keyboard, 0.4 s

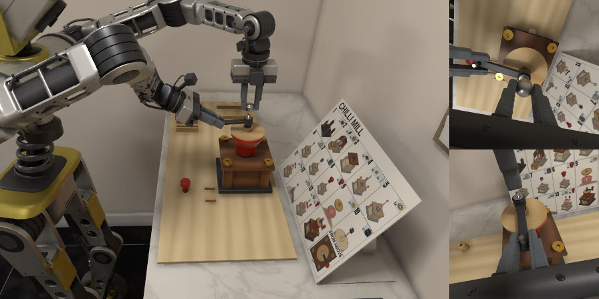R 13 498 820, 88 47 6, 7 0 -100, 15. L 94 442 824, 1 100 0, 99 -1 12, 24. Camera 706, 3 58 81, 100 -6 0

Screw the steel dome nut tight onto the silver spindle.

L> f18 x10
